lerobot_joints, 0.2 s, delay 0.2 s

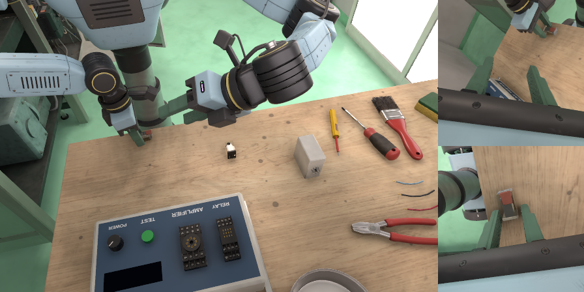R joints 90 17 -113 121 -103 63 9, 286 -6 921, -2 13 -99, 99 12 0, 30. L joints 68 40 -58 86 -54 87 -126, 440 112 1117, -35 -76 -55, -30 65 -70, 52. Torso joints 346. Camera 835 123 1487, -63 10 -77, 20 98 -4
{"right_j1.pos": 90.1, "right_j2.pos": 17.2, "right_j3.pos": -112.9, "right_j4.pos": 120.6, "right_j5.pos": -103.1, "right_j6.pos": 63.0, "right_j7.pos": 8.7, "right_grip.pos": 28, "left_j1.pos": 68.1, "left_j2.pos": 40.3, "left_j3.pos": -58.1, "left_j4.pos": 86.0, "left_j5.pos": -53.9, "left_j6.pos": 87.3, "left_j7.pos": -126.5, "left_grip.pos": 47, "t1.pos": 345.7}

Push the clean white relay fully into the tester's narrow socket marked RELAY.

{"right_j1.pos": 90.6, "right_j2.pos": 17.5, "right_j3.pos": -112.3, "right_j4.pos": 120.8, "right_j5.pos": -102.3, "right_j6.pos": 63.2, "right_j7.pos": 8.4, "right_grip.pos": 0, "left_j1.pos": 68.0, "left_j2.pos": 40.2, "left_j3.pos": -58.1, "left_j4.pos": 86.2, "left_j5.pos": -54.0, "left_j6.pos": 87.0, "left_j7.pos": -126.3, "left_grip.pos": 47, "t1.pos": 345.7}
